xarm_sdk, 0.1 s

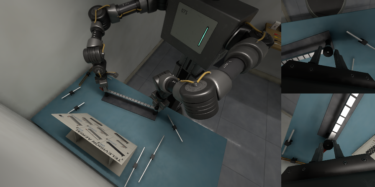R 547 -220 105, 0 0 -100, 38 93 0, 30. L 362 106 104, 0 0 -100, 3 100 0, 39. Base. Camera 745 313 861, -40 -39 -83, -77 63 8
right.set_servo_cartesian([546.9, -220.5, 105.3, -179.9, 0.1, 157.7])
right.set_gripper_position(229)
left.set_servo_cartesian([362.5, 105.7, 104.2, 179.9, 0.1, 178.4])
left.set_gripper_position(302)
base.move(0.0, 0.0, 0.0)

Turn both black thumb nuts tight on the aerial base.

right.set_servo_cartesian([547.1, -220.4, 105.2, -179.9, 0.1, 157.7])
right.set_gripper_position(306)
left.set_servo_cartesian([363.0, 105.6, 104.4, 180.0, 0.2, 178.6])
